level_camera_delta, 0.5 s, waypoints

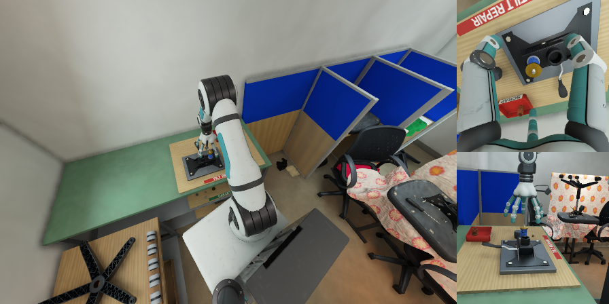R -128 814 648, 0 100 0, -61 0 80, 158, tips 0 -85 147, 83 -27 147, 52 71 147, -51 71 147, -84 -27 147. Base. Camera 1813, 0 80 60, 100 0 0

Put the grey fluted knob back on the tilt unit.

R532499514500476500466t500513500i481506500m488484500r512484500l520506500 B500500500
